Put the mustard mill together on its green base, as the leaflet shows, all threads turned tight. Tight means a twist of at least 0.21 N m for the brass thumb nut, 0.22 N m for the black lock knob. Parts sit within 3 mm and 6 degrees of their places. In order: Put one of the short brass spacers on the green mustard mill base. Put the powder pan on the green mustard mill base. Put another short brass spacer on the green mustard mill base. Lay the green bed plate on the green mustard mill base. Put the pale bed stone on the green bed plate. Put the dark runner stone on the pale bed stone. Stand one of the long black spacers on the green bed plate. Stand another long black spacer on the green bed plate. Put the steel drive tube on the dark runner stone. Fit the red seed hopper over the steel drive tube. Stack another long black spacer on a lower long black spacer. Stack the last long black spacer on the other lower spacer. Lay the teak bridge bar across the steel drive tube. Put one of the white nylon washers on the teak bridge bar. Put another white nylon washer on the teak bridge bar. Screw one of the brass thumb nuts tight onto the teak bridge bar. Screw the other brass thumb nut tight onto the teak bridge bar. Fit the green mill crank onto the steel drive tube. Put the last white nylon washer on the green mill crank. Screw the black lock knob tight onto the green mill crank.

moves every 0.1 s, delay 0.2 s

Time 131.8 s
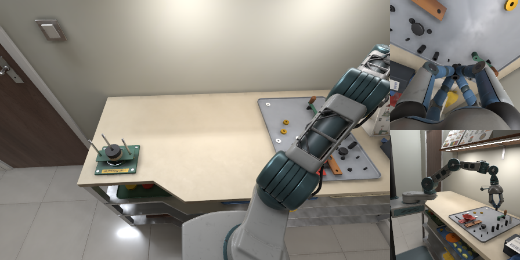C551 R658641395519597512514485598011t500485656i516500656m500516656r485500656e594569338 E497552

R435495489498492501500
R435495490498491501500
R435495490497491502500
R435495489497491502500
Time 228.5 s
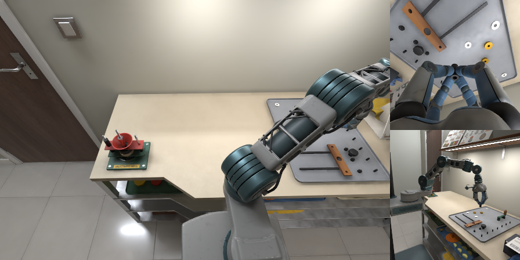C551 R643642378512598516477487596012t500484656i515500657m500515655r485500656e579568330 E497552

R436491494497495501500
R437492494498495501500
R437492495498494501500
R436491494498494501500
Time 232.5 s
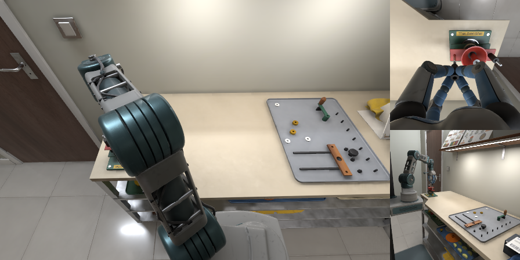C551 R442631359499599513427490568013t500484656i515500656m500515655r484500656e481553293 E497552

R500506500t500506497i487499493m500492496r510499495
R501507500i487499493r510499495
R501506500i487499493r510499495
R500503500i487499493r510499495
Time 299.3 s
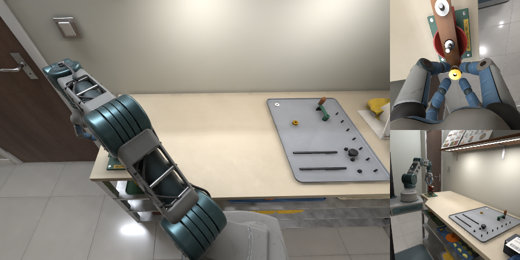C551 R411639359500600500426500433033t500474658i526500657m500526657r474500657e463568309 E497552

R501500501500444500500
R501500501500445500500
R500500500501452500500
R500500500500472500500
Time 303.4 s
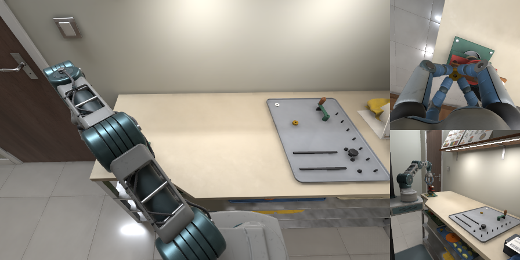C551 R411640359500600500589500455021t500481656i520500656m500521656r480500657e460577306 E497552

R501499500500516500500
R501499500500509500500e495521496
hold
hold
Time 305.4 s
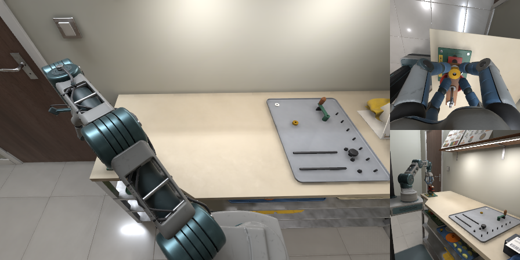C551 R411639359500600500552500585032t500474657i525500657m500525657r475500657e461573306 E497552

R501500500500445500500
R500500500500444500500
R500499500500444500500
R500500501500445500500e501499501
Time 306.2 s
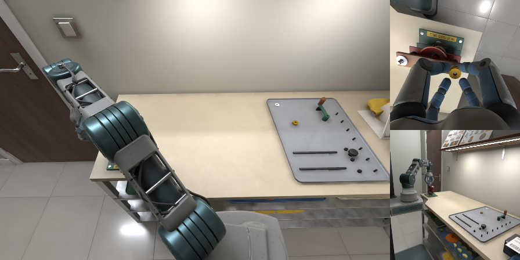C551 R411639359500600500410500544033t500474657i526500657m500526657r474500657e462571308 E497552

R500499500500445500500
R500500500500444500500e500499501
R500500500500444500500
R500499499500445500500
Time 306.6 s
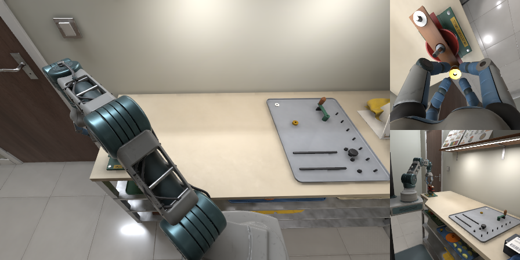C551 R411639359500600500407500463033t500474657i526500657m500526657r474500657e463568310 E497552

R501500501500445500500
R500500501500444500500
R499500500500444500500e502499501
R500500500500448500500
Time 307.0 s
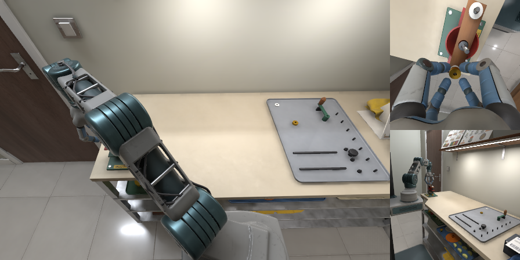C551 R411639359500600500465500406033t500474657i526500657m500526657r474500657e464568311 E497552

R501500500500468501500
R501499500500489501500
hold
hold
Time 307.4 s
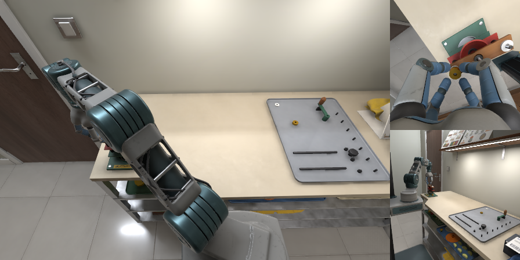C551 R411639359500600500533500406033t500474657i526500657m500526657r474500657e465567312 E497552

R500503500t500505500i495500500m500495500r504500500
R500505500500504500500
R500504500500523500500t500505500i495500500m500495500r504500500
R500501500500544500500t500501499i498500499m500498499
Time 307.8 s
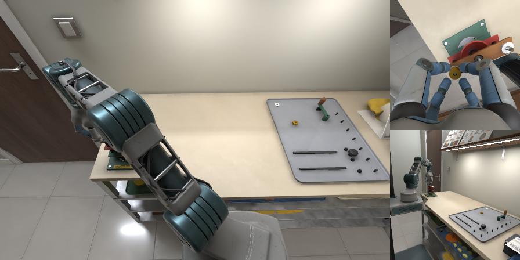C551 R411639359500600500534500406031t500475657i525500658m500525657r475500657e465566312 E497552

R500500500500554500500t500504498i493500497m500493497r507500497
R500500500500555500500t500508496i487500494m500487494r513500494e495505495
R500500500500555500500t500509496i485500493m500485493r514500493
R500499500500556500500
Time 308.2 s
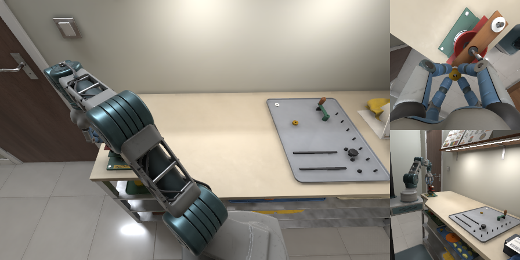C551 R411640359500600500481500402024t500479657i521500657m500521657r478500657e464567311 E497552

R500499500500556499500
R500499500500556499500
R500499500500556500500
R500499500500556500500e499505496
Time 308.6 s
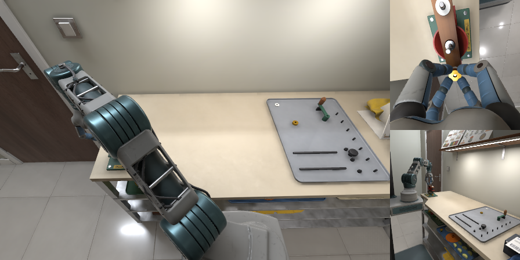C551 R411641359500600500415500448021t500480656i520500657m500520657r480500656e463569309 E497552

R500499500500555500500
R500499500500555500500
R500499501500556500500
R500499501500556500500e498506498
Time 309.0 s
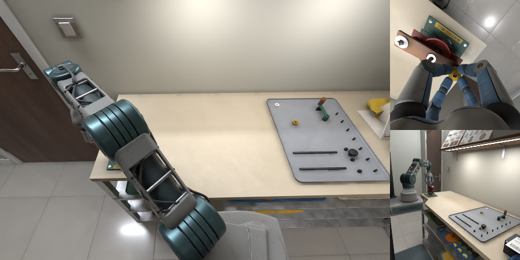C551 R411641359500600500404500528021t500480656i520500657m500520657r480500656e462570308 E497552

R500499500500556500500
R501499500501556500500
R501499501500555500500
R500499500500555500500e498506499
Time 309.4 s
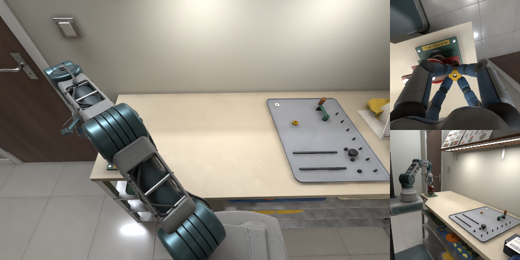C551 R411641359500600500456500590021t500480656i520500657m500520657r480500656e461572308 E497552

R500499500500556500500
R501499500500556500500
R501499500500556500500
R501499500500556500500e499506498
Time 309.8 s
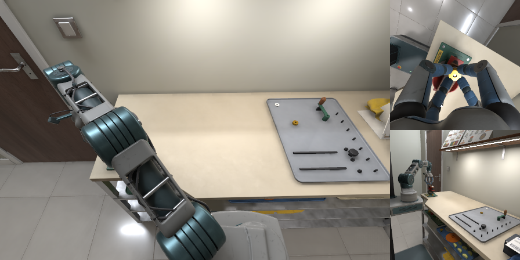C551 R411641359500600500537500593021t500480656i520500657m500520657r480500656e461574307 E497552

R501499500501556500500
R500499500501555500500
R501499500500555500500
R501499500500553500500
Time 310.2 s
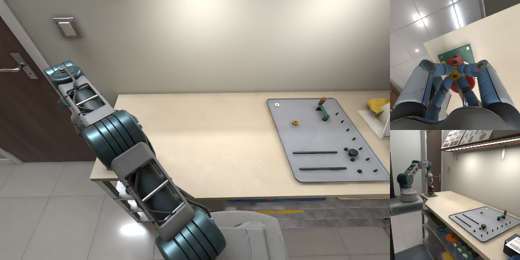C551 R411641359500600500594500535021t500480656i520500657m500520657r480500656e460576306 E497552

R500499500500541500500
R500499500500526500500
R500499500500519500500
R500499500500518500500
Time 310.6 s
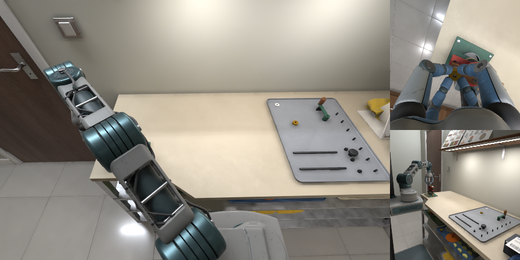C551 R411641359500600500593500463021t500480656i520500657m500520657r480500656e460577306 E497552

R500499500500518500500e499505499
R500499501500517500500e494523496
R501499500500511500500e493525496
hold
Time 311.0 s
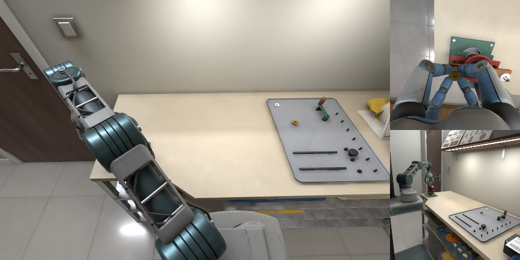C551 R411641359500600500579500438021t500480656i520500657m500520657r480500656e459578306 E497552

hold
hold
hold
hold
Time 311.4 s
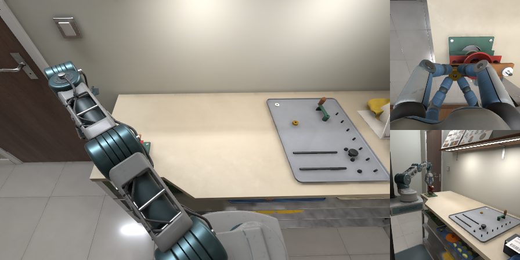C551 R411641359500600500572500431021t500480656i520500657m500520657r480500656e458585305 E497552

hold
R501498500
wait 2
R501496500t500504498i492499496m500492496r507499496
R501493500500497500500t500501500i499500500m500499500r501500500
R501493500500477500500t500498500i502500500m500502500r498500500
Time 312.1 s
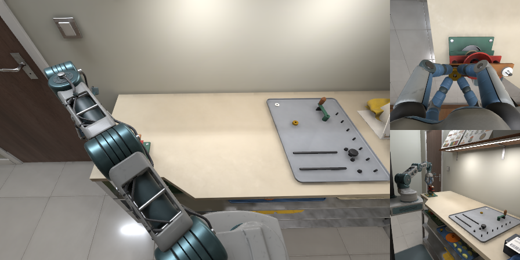C551 R411641359500600500572500431021t500480656i520500657m500520657r480500656e458584305 E497552

R501495500500456501500t500497500i504500500m500504500r497500500e508476504
R500500500500446500500i505500500e506476502
R500501499500445500500t500497500m500504500r497500500
R500501499500445500500t500497500i503500500
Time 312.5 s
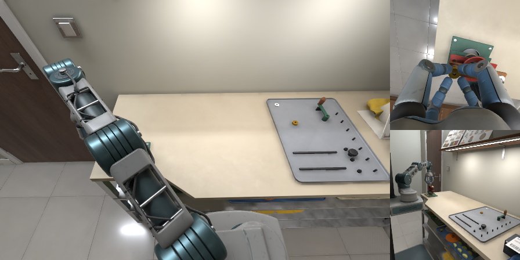C551 R411640359500600500591500458025t500478656i522500657m500522657r478500657e459580306 E497552

R500499500500444500500t500498501r498500501
R500499501500444500500e501498500
R500500500500444500500t500499501
R501500500500445500500e501499500
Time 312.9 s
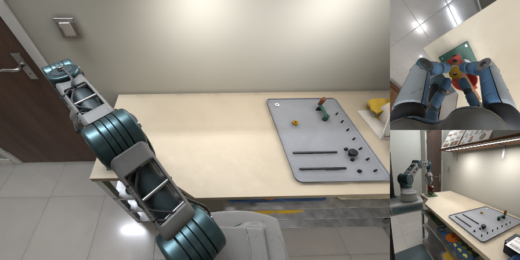C551 R411639359500600500592500539032t500474657i526500657m500526657r475500657e460574306 E497552

R501500500499445500500
R500500500499444500500
R500500500500444500500
R500499500500445500500
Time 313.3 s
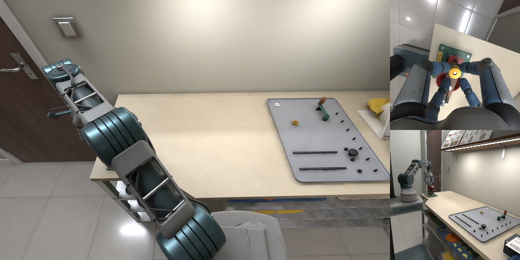C551 R411639359500600500533500594033t500474658i526500657m500526657r474500658e461573307 E497552

R500499500500445500500e500499501
R501500501500444500500
R500500499500444500500
R500500500500445500500
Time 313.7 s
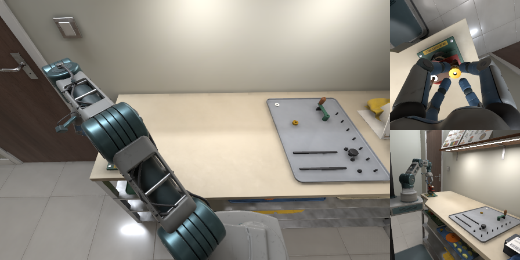C551 R411639359500600500453500588033t500474658i526500657m500526657r474500658e461571307 E497552

R500500500500445500500e500498502
R500499500500444500500
R500499499500444500500
R501500500500445500500
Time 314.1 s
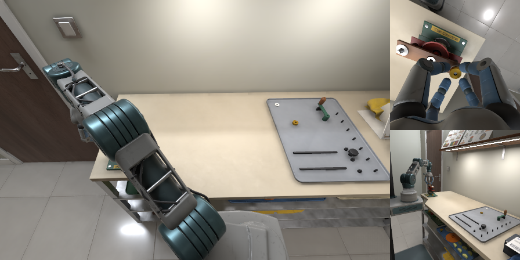C551 R411639359500600500403500524033t500474658i526500657m500526657r474500658e462570308 E497552

R501500500500445500500
R500500500500444500500e500500501
R500500501500444500500
R500500500500444500500
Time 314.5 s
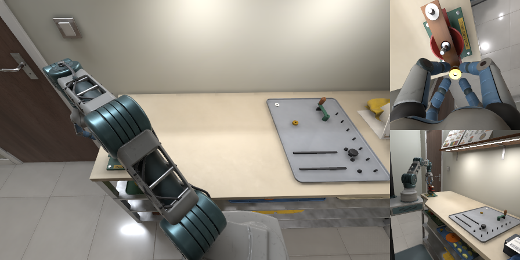C551 R411639359500600500417500444033t500474658i526500657m500526657r474500658e463568309 E497552

R501499500500445500500
R500500500500445500500
R499500500500448500500
R500500500500467500500
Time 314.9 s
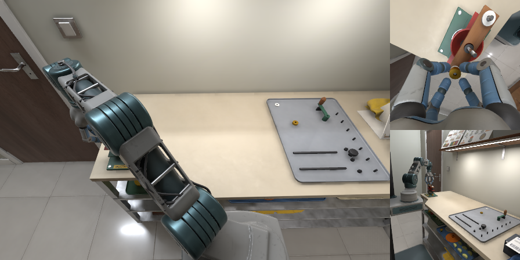C551 R411639359500600499485500401033t500474658i526500657m500526657r474500658e464567311 E497552

hold
hold
hold
hold
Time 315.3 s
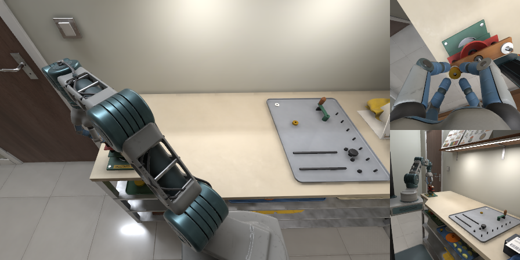C551 R411639359500600500535500406033t500474658i526500657m500526657r474500658e465567312 E497552

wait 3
R500500500
hold
hold
R500503500t500506500i496500501m500496501r505500500
R500505500500503500500
R500504500500523500500i496500500m500496500r505500500
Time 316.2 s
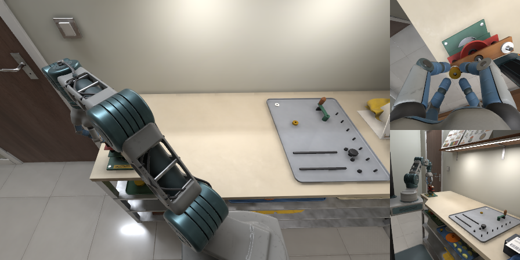C551 R411639359500600500534500406033t500474658i526500657m500526657r474500658e465567312 E497552

R501501500501544500500t500503499i497500499m500497499r503500499e497503494
R501500500501554500500t500505497i493500496m500493496r507500496
R500500500500555500500t500508496i489500495m500488494r512500494
R500499500500556500500t500508496i489500495r513500494
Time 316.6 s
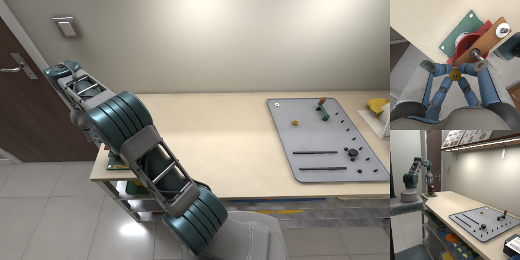C551 R411640359500600500491500400024t500479658i522500657m500522657r478500658e464567311 E497552

R500499500500556500500t500509496i487500494m500487494r514500494
R500499500500556500500m500486494e497505496
R500499500500555500500
R500499500500555500500r514500493
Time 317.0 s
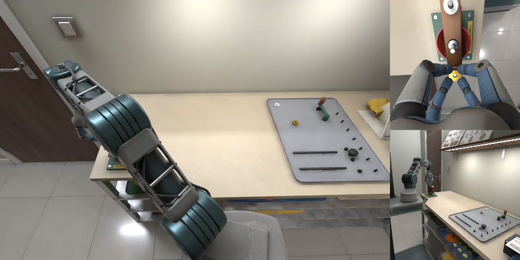C551 R411641359500600500420500439021t500480657i520500656m500521656r480500657e463568310 E497552

R500499500500556500500
R500499500500556500500
R500499500500556500500e499505496
R500499500500556500500
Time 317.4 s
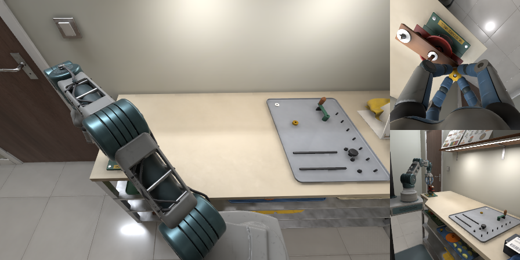C551 R411641359500600500402500518021t500480657i520500656m500520657r480500657e462570309 E497552

R500499500500555500500
R500499500500555500500
R500499500501556500500e497505496
R500499500500556500500
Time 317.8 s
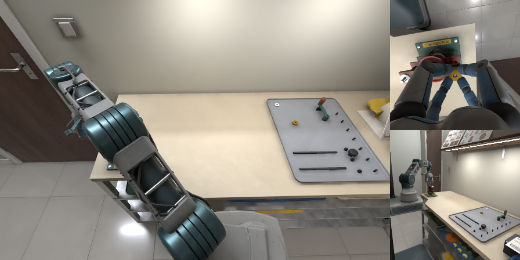C551 R411641359500600500447500585021t500480657i520500656m500520657r480500657e461572308 E497552

R500499500500556500500
R500499501500555500500
R500499500500555500500
R501499500500556500500e499505499
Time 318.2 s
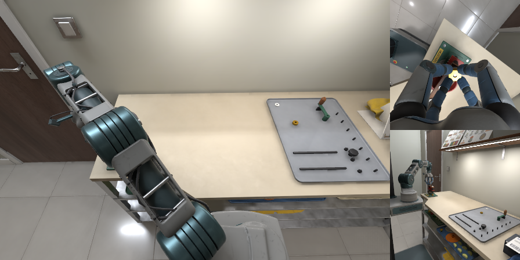C551 R411641358500600500527500596021t500480657i520500656m500520657r480500657e461573307 E497552

R501499500501556500500
R501499500501556500500
R501499500500556500500
R501499500500556500500
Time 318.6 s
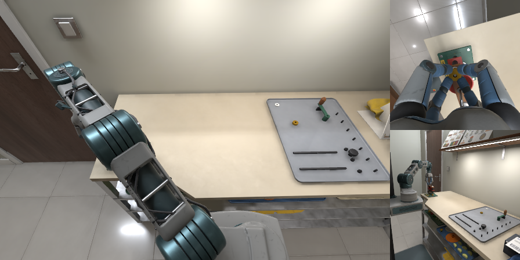C551 R411641359500600500589500545021t500480657i520500656m500520657r480500657e460575306 E497552

R501499500500553500500
R501499500500540500500
R501499500500526500500
R501499500500519500500
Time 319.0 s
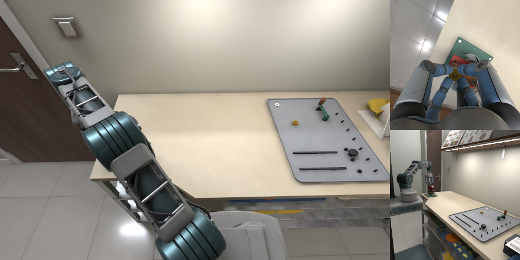C551 R411641359500600500595500468021t500480657i520500656m500520657r480500657e460576306 E497552

R501499500500518500500
R500499500500518500500e499507498
R500499501500517500500e494524497
R501499500500511500500t500508497i489499495m500489495r513499494e493526495
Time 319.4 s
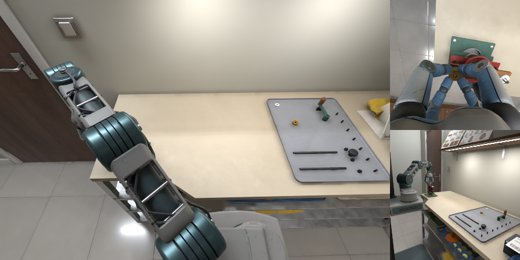C551 R411641359500600500581500441021t500480657i520500656m500520657r480500657e460577306 E497552

Rt500508496i488499494m500487494r514499493
Ri489499494m500488494r513499493
R501499500500500500500t500506497i492499496m500492496r510499495
Ri493499497r509499496
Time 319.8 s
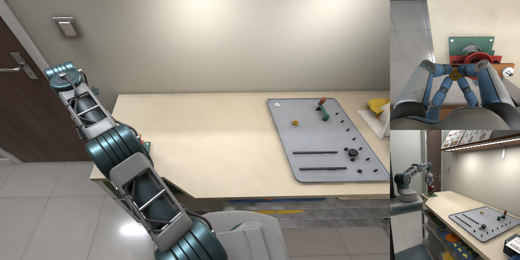C551 R411641359500600500572500431021t500480657i520500656m500520657r480500657e458585305 E497552

R501497500t500502499i497500498m500497498r504500498
R501494500500499500500t500499500i501500500m500501500r499500500
R501494500500481500500t500497500i503500500m500502500r498500500
R501496500500459500500t500496500i504500500m500504500r497500500e507478502
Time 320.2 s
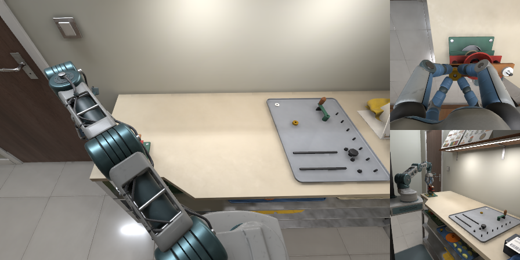C551 R411641359500600500572500431023t500479657i521500656m500521657r479500657e458584305 E497552

R500500500500447500500i502500500m500503500r496500500e506475502
R500500500500445500500t500497500i502500500m500503500
R500499500500445500500i502500501r498500500
R500499500500444501500e503497501
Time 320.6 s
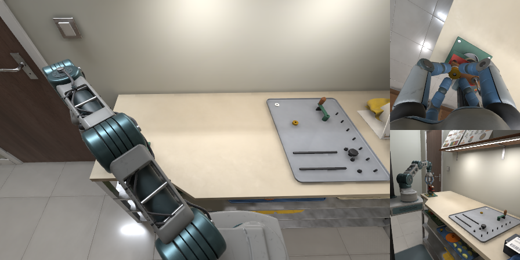C551 R411640359500600500599500484030t500475657i524500656m500525657r476500657e459577306 E497552

R500500500500444501500
R500500500500444500500r499500500
R500500500500445500500i501500500
R501500500500445500500
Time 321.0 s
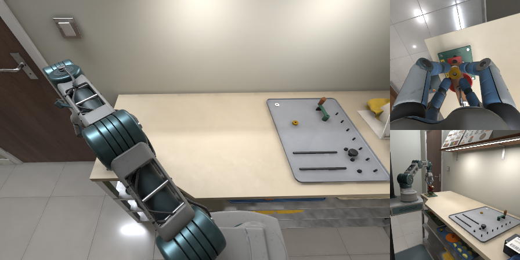C551 R411639359500600500578500562033t500474657i526500657m500526657r474500657e460575306 E497552

R501499500500444500500
R500499500500444500500e500500502
R500501500500445499500
R500500500500445500500
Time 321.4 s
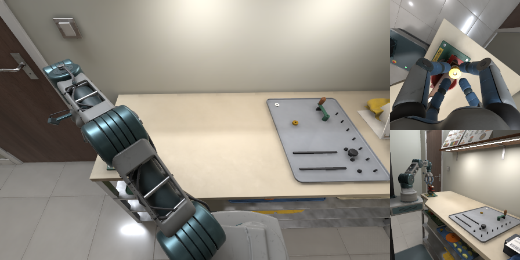C551 R411639359500600500506500600033t500474657i526500657m500526657r474500657e461573307 E497552

R500500500500444500500
R501500500500444500500
R500500500500445500500e501498501
R500499500500445500500
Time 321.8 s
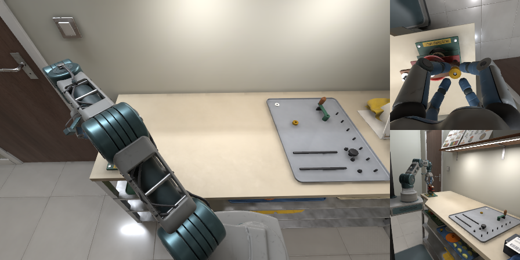C551 R411639359500600500430500572033t500474657i526500657m500526657r474500657e461571307 E497552

R500499500500444500500
R500500500500444499500
R500500500500445500500
R500500500500445500500e501498501
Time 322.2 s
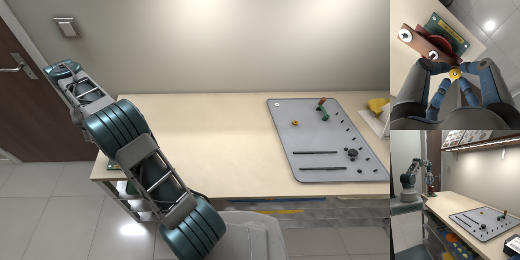C551 R411639359500600500400500497033t500474657i526500657m500526657r474500657e462570308 E497552

R501500500500445500500
R500500499500444500500
R500500500500444500500
R501499501500444500500
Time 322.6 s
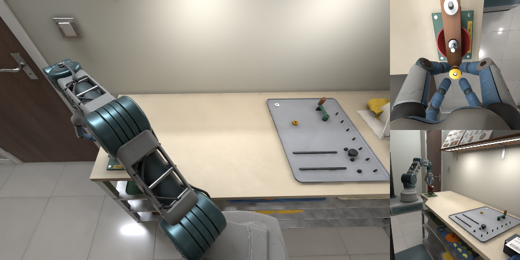C551 R411640359500600500435500424033t500474657i526500657m500526657r474500657e463569309 E497552

R500499500500445500500e501499501
R500500500500446500500
R500500499500457500500
R501500500500472501500
